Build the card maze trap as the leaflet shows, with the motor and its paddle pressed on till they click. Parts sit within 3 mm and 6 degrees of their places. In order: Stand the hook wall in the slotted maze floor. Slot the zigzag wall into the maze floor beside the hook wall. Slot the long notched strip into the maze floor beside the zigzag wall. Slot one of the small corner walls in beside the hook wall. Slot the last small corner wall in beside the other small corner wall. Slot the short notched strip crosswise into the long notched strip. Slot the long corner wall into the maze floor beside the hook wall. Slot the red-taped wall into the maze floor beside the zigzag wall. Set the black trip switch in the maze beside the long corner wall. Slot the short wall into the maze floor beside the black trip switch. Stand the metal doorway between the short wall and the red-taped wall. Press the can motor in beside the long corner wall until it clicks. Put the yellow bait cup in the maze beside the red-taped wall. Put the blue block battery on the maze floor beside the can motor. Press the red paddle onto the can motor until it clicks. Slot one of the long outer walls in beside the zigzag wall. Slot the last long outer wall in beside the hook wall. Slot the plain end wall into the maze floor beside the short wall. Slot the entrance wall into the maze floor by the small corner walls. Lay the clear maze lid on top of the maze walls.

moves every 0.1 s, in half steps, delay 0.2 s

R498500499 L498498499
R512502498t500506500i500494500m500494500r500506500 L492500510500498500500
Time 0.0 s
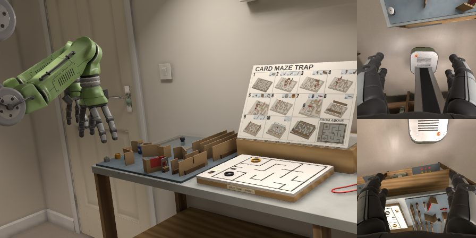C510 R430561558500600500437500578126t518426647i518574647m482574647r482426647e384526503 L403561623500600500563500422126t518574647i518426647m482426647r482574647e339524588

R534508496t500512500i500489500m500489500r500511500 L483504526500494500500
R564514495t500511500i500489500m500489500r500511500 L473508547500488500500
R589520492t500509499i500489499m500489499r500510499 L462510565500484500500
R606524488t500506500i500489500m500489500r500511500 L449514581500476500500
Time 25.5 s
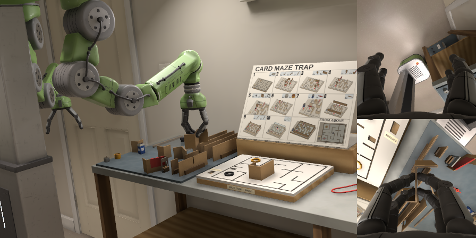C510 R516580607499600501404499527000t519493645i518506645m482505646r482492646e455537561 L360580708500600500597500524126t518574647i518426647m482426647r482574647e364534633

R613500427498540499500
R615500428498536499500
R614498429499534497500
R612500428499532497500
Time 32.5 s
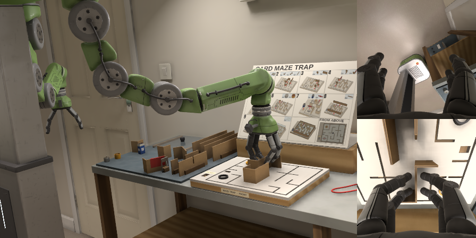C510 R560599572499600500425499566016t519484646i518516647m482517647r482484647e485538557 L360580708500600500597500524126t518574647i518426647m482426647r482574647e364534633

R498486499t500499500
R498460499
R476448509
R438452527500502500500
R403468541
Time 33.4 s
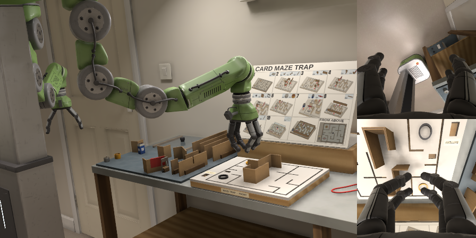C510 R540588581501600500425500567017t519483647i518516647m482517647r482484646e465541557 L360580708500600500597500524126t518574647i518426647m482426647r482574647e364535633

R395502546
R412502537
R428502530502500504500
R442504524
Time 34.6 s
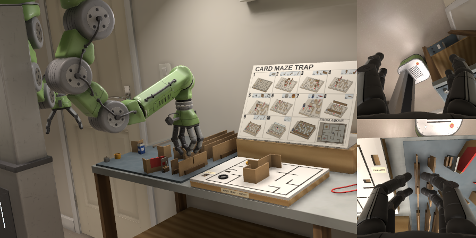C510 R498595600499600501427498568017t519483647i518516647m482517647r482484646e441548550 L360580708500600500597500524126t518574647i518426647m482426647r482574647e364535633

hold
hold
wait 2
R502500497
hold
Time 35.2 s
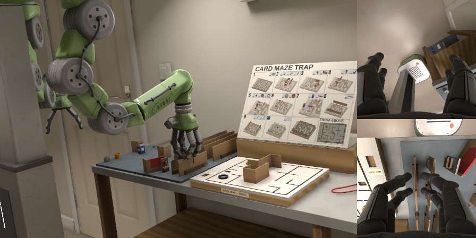C510 R498595600499600501427498568017t519483647i518516647m482517647r482484646e441548550 L360580708500600500597500524126t518574647i518426647m482426647r482574647e364535633

hold
hold
R498512496t500505500i500495500m500495500r500505500
R498524496
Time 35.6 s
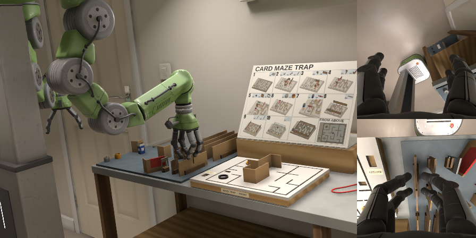C510 R498595600499600501427498568017t519483647i518516647m482517647r482484646e441548550 L360580708500600500597500524126t518574647i518426647m482426647r482574647e364535633

R498526496t500505500i500495500m500495500
R499520497t500505500i500494500m500495500r500505500
R499510497t500505500i500495500m500495500r500505500
Rt500505500i500494500m500495500r500505500
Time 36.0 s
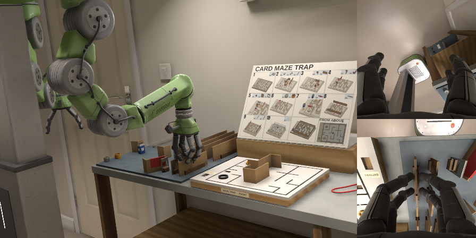C510 R498600600499600501427498568006t519489647i518511647m482511647r482489646e441550550 L360580708500600500597500524126t518574647i518426647m482426647r482574647e364535633

Rt500501500i500499500m500495500r500505500
Rt500506497i500491495m500491496r500508496
Rt500518490i500474485m500475485r500524486
Rt500528482i500461472m500462472r500537472
Rt500530480i500459469m500460469r500540469
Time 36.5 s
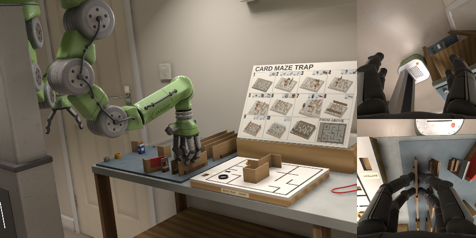C510 R498601600499600501427498568000t519492646i518507646m482507647r482493646e441550549 L360580708500600500597500524126t518574647i518426647m482426647r482574647e364535633

hold
Rr500539471
R498484499
R498468499
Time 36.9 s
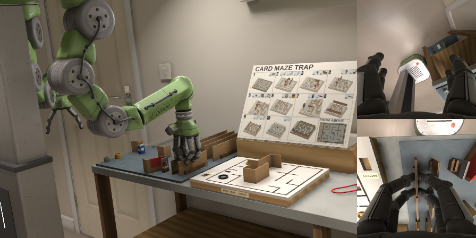C510 R498601600499600501427498568000t519494646i518507646m482507646r482494645e441550549 L360580708500600500597500524126t518574647i518426647m482426647r482574647e364535633

R499456497
R499450497
R501448498
R501448498
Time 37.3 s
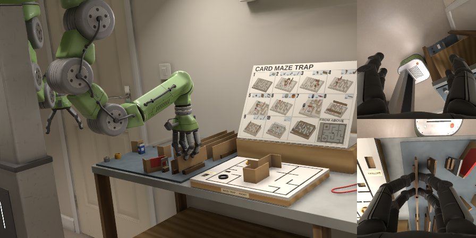C510 R498592600499600502427498568000t519494645i518507646m482507646r482494645e441547550 L360580708500600500597500524126t518574647i518426647m482426647r482574647e364535633

R508450498
R516456496
R531470495
R545484494
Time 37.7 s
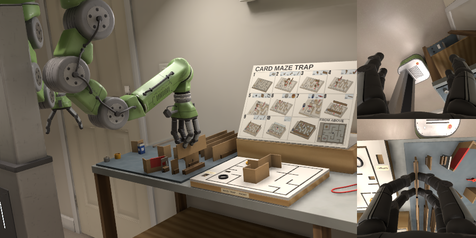C510 R499583600499600502427498568000t519494645i518507646m482507646r482494645e443542552 L360580708500600500597500524126t518574647i518426647m482426647r482574647e364535633

R556492491
R562496485
R575498469
R590498452
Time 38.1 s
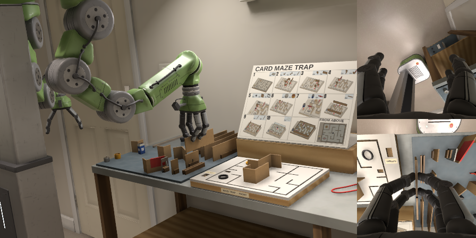C510 R509580598498600501427498568000t519494645i518507646m482507646r482494645e451540556 L360580708500600500597500524126t518574647i518426647m482426647r482574647e364535633

R601498433
R606500420
R607500409499498497500
R605498406
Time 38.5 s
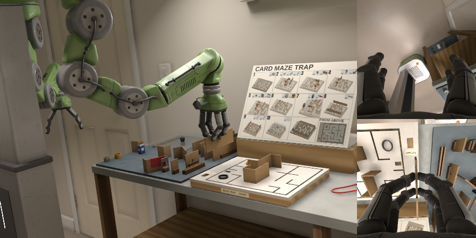C510 R528580588498600502427497568000t519494645i518507646m482507646r482494645e463538557 L360580708500600500597500524126t518574647i518426647m482426647r482574647e364535633

R605498406
R604500407
R601506408
R594516413e579470474
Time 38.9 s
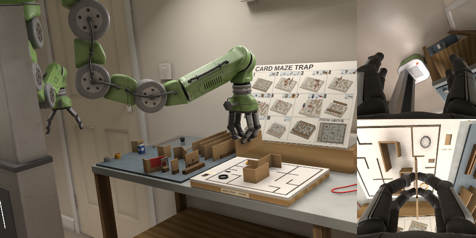C510 R551580569498600502426497567000t519494645i518507646m482507646r482494645e480533554 L360580708500600500597500524126t518574647i518426647m482426647r482574647e364535633

R563542442e550486480
R529564473
R505562491
R498540499
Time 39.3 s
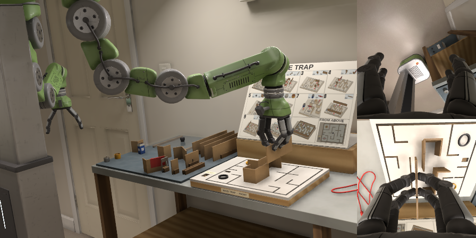C510 R568589554497600501426497567000t519494645i518507646m482507646r482494645e492530549 L360580707500600500597500523126t518574647i518426647m482426647r482574647e364535633

R496520502
hold
hold
R498500499
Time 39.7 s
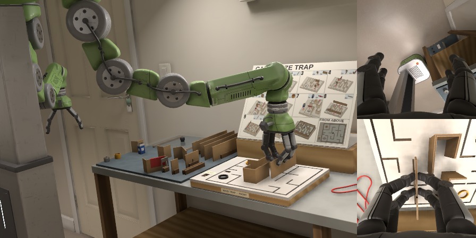C510 R568594553499600501426498567000t519494645i518507646m482507646r482494645e491532549 L360580708500600500597500524126t518574647i518426647m482426647r482574647e364535633

hold
hold
hold
hold
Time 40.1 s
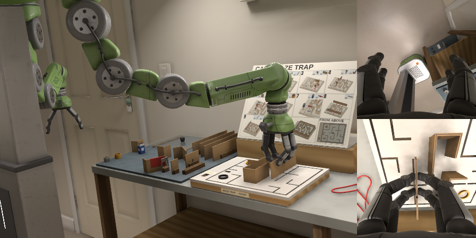C510 R568594554499600501426498567000t519494645i518507646m482507646r482494645e491532549 L360580708500600500597500524126t518574647i518426647m482426647r482574647e364535633

hold
R497498501
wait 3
R498498499
R503500499501500503500
R507502500
R510502499
R508502498502500501500
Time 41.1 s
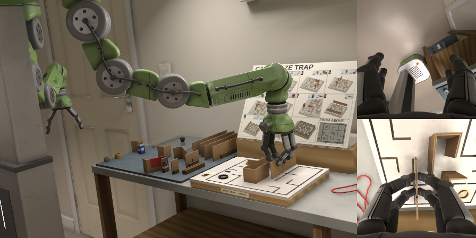C510 R569595554498600501426497567000t519494645i518507646m482507646r482494645e493531549 L360580708500600500597500524126t518574647i518426647m482426647r482574647e364535633

R505502499
R500504500
R497504501
R497504501
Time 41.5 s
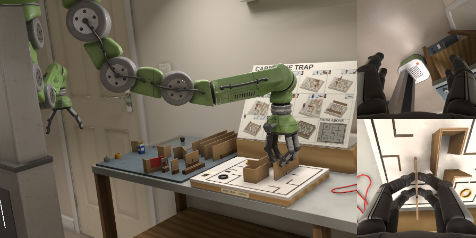C510 R570596554497600502426496567000t519494645i518507646m482507646r482494645e495531549 L360580708500600500597500524126t518574647i518426647m482426647r482574647e364535633

R498504499
R498506499
R498506499
R498506499
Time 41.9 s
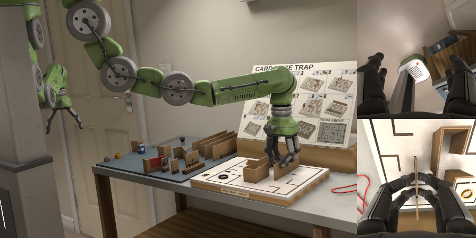C510 R570597554497600502426496567000t519494645i518507646m482507646r482494645e495531549 L360580708500600500597500524126t518574647i518426647m482426647r482574647e364535633

R497504498
R496502500
R497502501
hold
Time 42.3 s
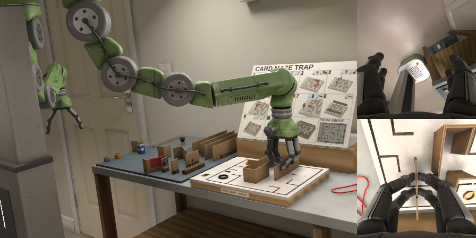C510 R570598554497600502426496567000t519494645i518507646m482507646r482494645e495531549 L360580708500600500597500524126t518574647i518426647m482426647r482574647e364535633

hold
Rt500521488i500469481m500470481r500529482
Rt500506497i500490496m500490496r500510496
Rt500499500i500501500m500501500r500499500
Rt500499500i500501500m500501500r500499500
Rt500499500i500501500m500501500r500499500
Rt500498500i500501500m500502500r500498500
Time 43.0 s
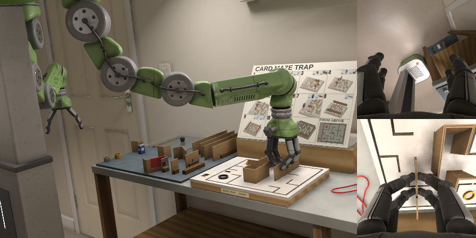C510 R570598554497600502426497567001t519492646i518509646m482509646r482491646e495531549 L360580708500600500597500524126t518574647i518426647m482426647r482574647e364535633

Rt500493500i500507500m500507500r500494500
Rt500492500i500508500m500508500r500492500
Rt500495500m500506500r500494500
Ri500503500
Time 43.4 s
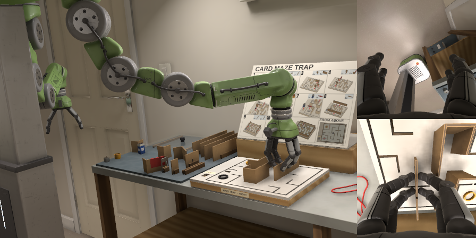C510 R570599554497600502426496567009t519487646i518512646m482512646r482488646e495532549 L360580708500600500597500524126t518574647i518426647m482426647r482574647e364535633

hold
hold
R498496499
R498482499
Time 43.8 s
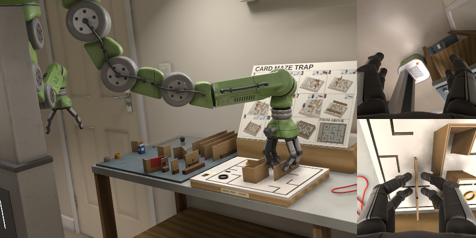C510 R570599554497600502426496567017t519484646i518516646m482517646r482484646e495531549 L360580708500600500597500524126t518574647i518426647m482426647r482574647e364535633

R498470499
R497466498
R497470498
R498482499
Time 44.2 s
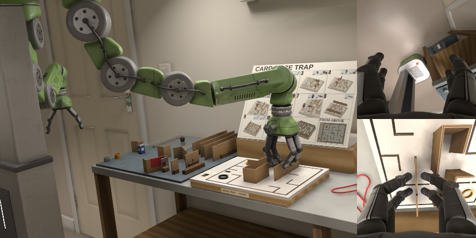C510 R570595554497600502426497567017t519484646i518517646m482517646r482484646e494530549 L360580708500600500597500524126t518574647i518426647m482426647r482574647e364535633

R498492499
hold
hold
R485486514500502500500t500495500i500504500m500504500r500496500
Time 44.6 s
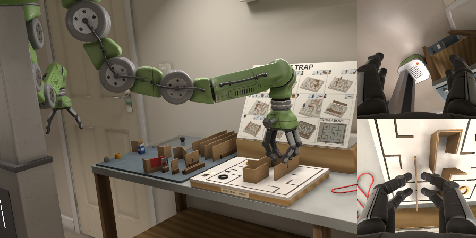C510 R570592553497600502426496567017t519484646i518517646m482517646r482484646e495530549 L360580708500600500597500524126t518574647i518426647m482426647r482574647e364535633

R468476532500504500500
R445478556500508500500
R425486575500512500500
R414492586499518502500
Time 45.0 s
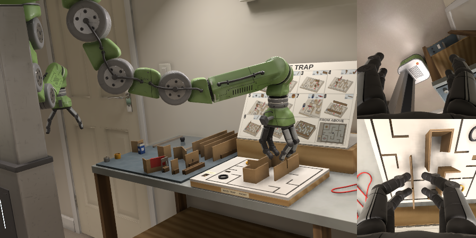C510 R564589560498600502428497570025t519479646i518520647m482520646r482480646e489532552 L360580708500600500597500524126t518574647i518426647m482426647r482574647e364535633

R410498593499520502500
R409500595499522502500
R410500593500524500500
R409500595500524500500
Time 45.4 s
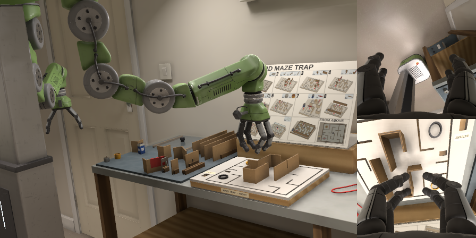C510 R548588577498600502437498577025t519479646i518520647m482521646r482480646e474538557 L360580708500600500597500524126t518574647i518426647m482426647r482574647e364535633

R409500595501526503500
R409500595501528503500
R410500593500528500500
R410500593500526500500
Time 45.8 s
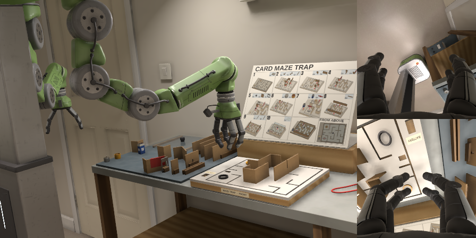C510 R527587599499600501454498589026t519479646i518520647m482521646r482480646e463543561 L360580708500600500597500524126t518574647i518426647m482426647r482574647e364535633

R409500595502526501500
R409500595501526503500
R409500595499526502500
R410500593500526500500
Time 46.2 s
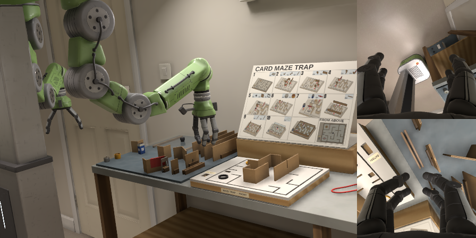C510 R508588619500600501472499596026t519479646i518520647m482521646r482480646e456545566 L360580708500600500597500524126t518574647i518426647m482426647r482574647e364535633

R410500593502524501500
R410498593502522501500e488496546
R411500592502520501500e487492550
R416508586502518501500
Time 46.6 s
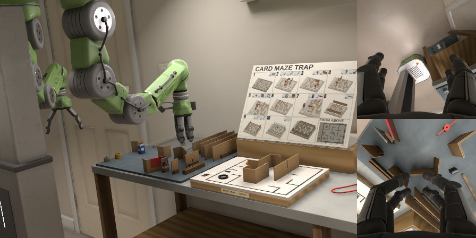C510 R492588636500600500487500599026t519479646i518520647m482521646r482480646e453546574 L360580708500600500597500524126t518574647i518426647m482426647r482574647e364535633

R426518577502514501500
R450528552502510501500
R473534526
R489524507
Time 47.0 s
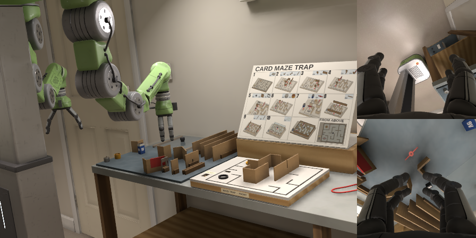C510 R475591655500600499499501600026t519479646i518520647m482521646r482480646e450545584 L360580708500600500597500524126t518574647i518426647m482426647r482574647e364535633

hold
hold
hold
R501500498
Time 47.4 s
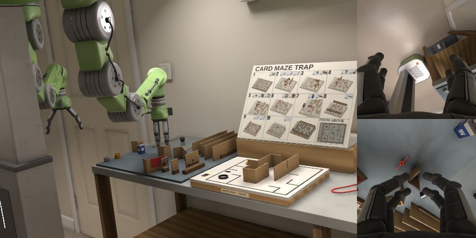C510 R473594656500600500500500600026t519479646i518520647m482521646r482480646e450547584 L360580708500600500597500524126t518574647i518426647m482426647r482574647e364535633

hold
R501502498t500501500i500497500m500498500r500502500
R502514497500502500500t500504500i500495500m500495500r500504500
R502526497
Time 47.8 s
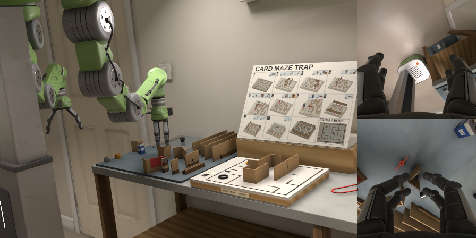C510 R473595656500600500500500600026t519479646i518520647m482521646r482480646e450547584 L360580708500600500597500524126t518574647i518426647m482426647r482574647e364535633

R504526498t500503501i500495500m500495500r500504501
R503520499t500503501i500495500m500495500r500504501
R502512497t500504500i500495500m500495500r500504500
Rt500505500i500495500m500495500r500506500
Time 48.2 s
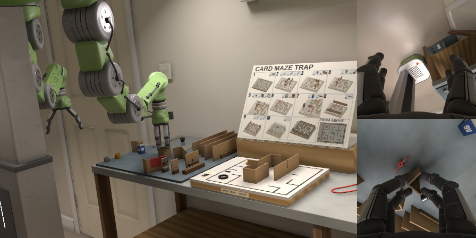C510 R474599656500600500501500600016t519483646i518515647m482515646r482484647e450548584 L360580708500600500597500524126t518574647i518426647m482426647r482574647e364535633

Rt500505500i500495500m500495500r500506500
R499498497t500501500i500499500m500499500r500501500
Rt500511495i500482492m500483492r500517492
Rt500522487i500467479m500467480r500532480
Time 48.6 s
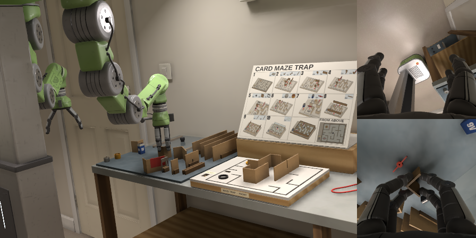C510 R474601656500600500501500600009t519487647i518512647m482512647r482488648e450548583 L360580708500600500597500524126t518574647i518426647m482426647r482574647e364535633

Rt500530481i500459469m500458469r500541469
Ri500462471m500461471
Rt498526484i500463473m500462472r500540471
hold
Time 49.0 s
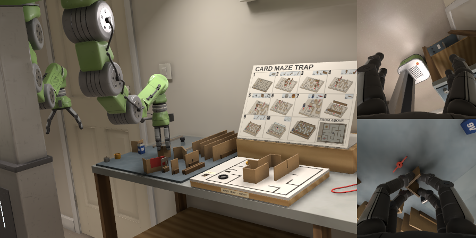C510 R474601656500600500501500600000t521492644i518507644m482508645r482490645e450548583 L360580708500600500597500524126t518574647i518426647m482426647r482574647e364535633

R502498497r500540471
hold
R502500497
hold
hold
